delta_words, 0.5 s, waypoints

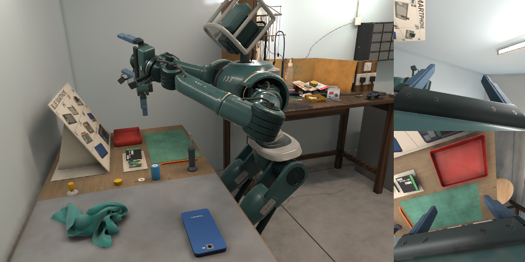R -246 342 1275, 0 100 0, -24 0 97, 110. L -236 80 984, -76 -28 58, 9 -94 -33, 110. Base. Camera 480, -1 33 94, 100 4 0

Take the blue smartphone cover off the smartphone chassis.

R right 0 L right 109 down 22 away 65 tipnear 36 cw 21 tipleft 38 B500500500
